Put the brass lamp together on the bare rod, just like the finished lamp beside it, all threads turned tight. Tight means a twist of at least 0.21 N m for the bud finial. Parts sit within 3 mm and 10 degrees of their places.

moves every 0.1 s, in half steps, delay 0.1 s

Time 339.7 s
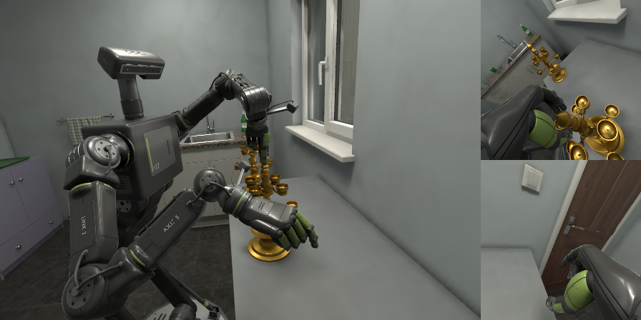C516 R526576356547588506575464444041t515508624i515585625m506543574r490540566l478539560e425584339 L517553436500600500502500400033t515477624i523429625m507428625r490459565l479461558e491492479

L497498503500492500500l500500501
hold
Li500501500m500501500
L499498502498504499500t500496501i500505500m500505500
L499500504498506499500i500505500
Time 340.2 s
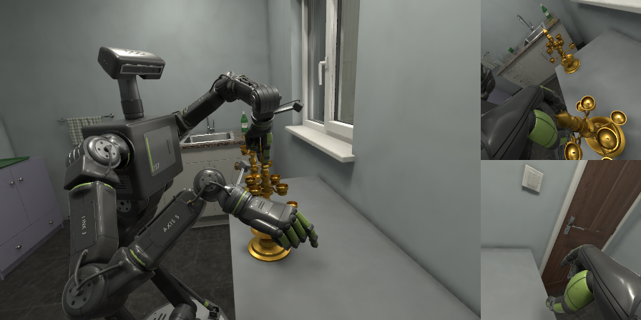C516 R526576356547588506575464444041t515508624i515585625m506543574r490540566l478539560e425584339 L517553436500600500518500402033t515477624i523430625m507429625r490460566l479461559e491493478

L499498504500518500500t500496500i500505500m500505500e504504508
L497498503500534500500t500497499i500502499m500502499
L497498503498556499500t500488497i499506498m499505498r500500498l500500498
L497498503499580497500t501480494i499510497m499508496r500500497e494474532
L497498503501596498500t501477492i499511497m499510496r500500497l501500497
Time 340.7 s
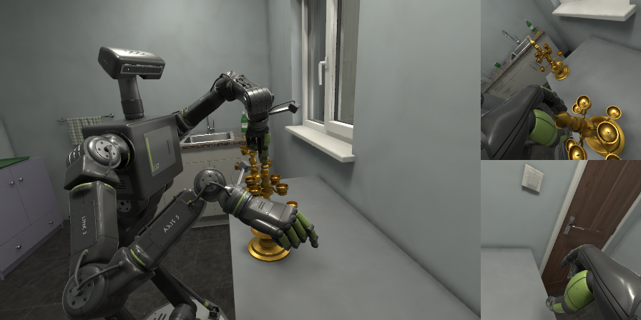C516 R526576356547588506575464444041t515508624i515585625m506543574r490540566l478539560e425584339 L517553436500600500492500400025t516474624i523433625m506433625r490460565l479461559e491491481

L497496503500600500500t501477492i499512496m500510496r500500497e497476554
L499496504500600500500r500500497l501499498
L499496504500600500500t501479493r500500497l500500498
L499496504500598500500i498512497r500500497l500500498e504500583
L499496504498598499500
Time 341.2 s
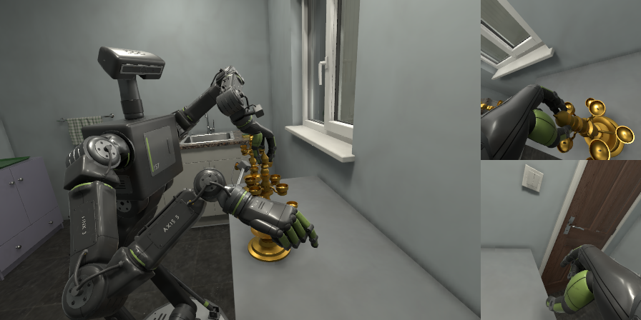C516 R526576356547588506575464444041t515508624i515585625m506543574r490540566l478539560e425584339 L517553437500600500416500446023t516472624i524434625m506434625r491460561l479460555e491486497

L497496503498600499500t501480494i498511497m500509497r500499497l500499498e505520594
L497496503501600498500t500482494m500508497l500499498
L497498503501600498500i498510497
L497498503500600500500t500484495m500508497r499499499l500499499e504552585
L499496504500596500500l500499499
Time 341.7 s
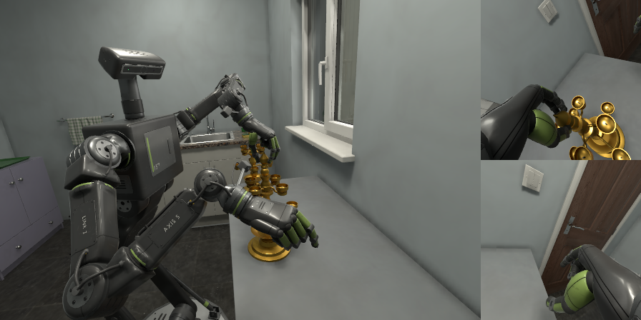C516 R526576356547588506575464444041t515508624i515585625m506543574r490540566l478539560e425584339 L517553437500600500406500535023t515472624i524433625m506434625r491459557l479460552e492493522

L499496504500590500500r499499499
L499496504497574501500t501483495r500498499
L499496502497540501500i499511497
hold
L497496501500502500500
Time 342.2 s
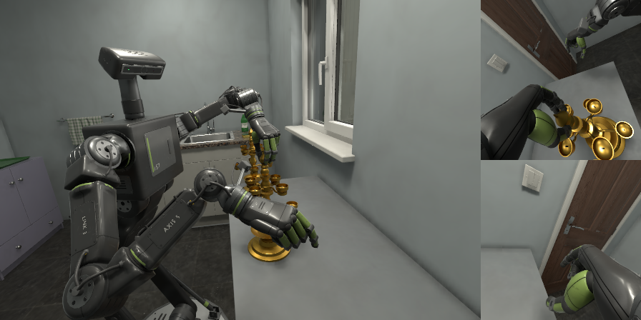C516 R526576356547588506575464444041t515508624i515585625m506543574r490540566l478539560e425584339 L517554437500600499451501587024t516472624i523433625m506434625r490457556l478459551e493505534

hold
hold
hold
hold
L495494503t499483495
hold
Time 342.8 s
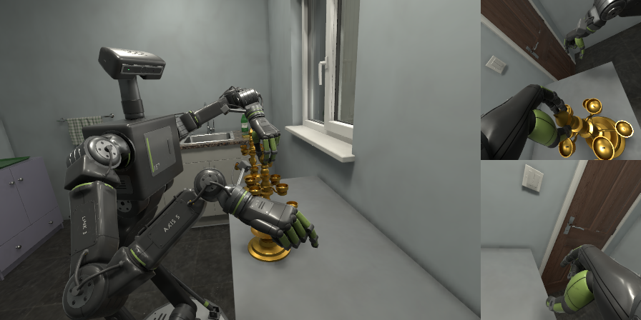C516 R526576356547588506575464444041t515508624i515585625m506543574r490540566l478539560e425584339 L517554437500600500452500588024t516472624i524433625m506434625r490457556l478459551e493505534

hold
hold
L495496503500488500500t500490497i499506498m500505498e497486495
L495496503500474500500t500498500i500501500m500501500
L496496501500450500500t501502500i500498500m500499500
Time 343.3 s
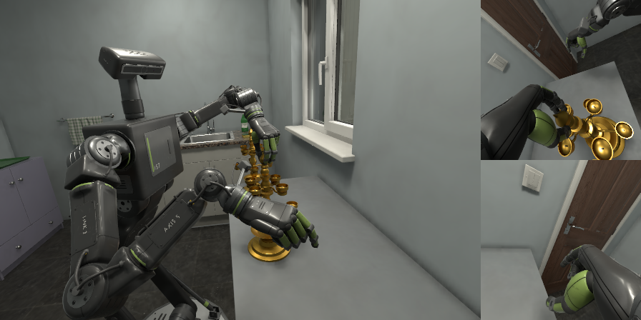C516 R526576356547588506575464444041t515508624i515585625m506543574r490540566l478539560e425584339 L517553437500600500447500585024t514472624i524433625m506432625r490457556l478459551e493504534

L496498501501426503500t501504500i500496500m500497500
L497498501501410503500e494446441
L497498501500402500500
L498496499501396498500
L500498500500396500500t501501500r500502502l500501501e494456397
